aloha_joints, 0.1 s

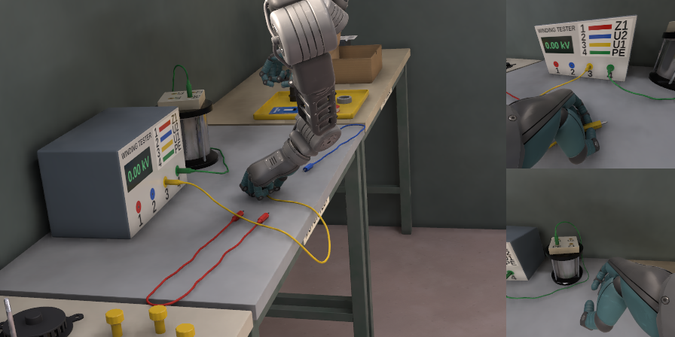R joints -22 72 -74 130 -62 -57 149, 130 -202 942, 14 46 -88, 95 -30 -1, 12, tips 17 28 106, 17 66 108, 7 43 74, -10 40 66. L joints -30 31 -63 88 -76 -57 160, 99 117 776, 30 -40 -87, -82 -58 -1, 1, tips 18 -34 106, 19 -57 107, 6 -43 66, -10 -40 58. Torso joints 574. Base. Camera -438 1814 1422, 29 -90 -31, -96 -28 -9
[-0.519, 0.540, -1.096, 1.538, -1.333, -1.001, 2.799, 0.01, 0.018, -0.034, 0.106, 0.019, -0.057, 0.107, 0.006, -0.043, 0.066, -0.010, -0.040, 0.058, -0.378, 1.262, -1.293, 2.264, -1.090, -0.990, 2.593, 0.12, 0.017, 0.028, 0.106, 0.017, 0.066, 0.108, 0.007, 0.043, 0.074, -0.010, 0.040, 0.066, 0.574, 0.000, 0.000, 0.000]

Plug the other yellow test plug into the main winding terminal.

[-0.548, 0.574, -1.087, 1.626, -1.313, -1.019, 2.749, 0.01, 0.018, -0.038, 0.104, 0.019, -0.051, 0.104, 0.006, -0.043, 0.063, -0.010, -0.041, 0.057, -0.378, 1.261, -1.293, 2.264, -1.090, -0.990, 2.593, 0.12, 0.017, 0.027, 0.106, 0.017, 0.066, 0.108, 0.007, 0.044, 0.073, -0.010, 0.040, 0.066, 0.574, 0.000, 0.000, 0.000]
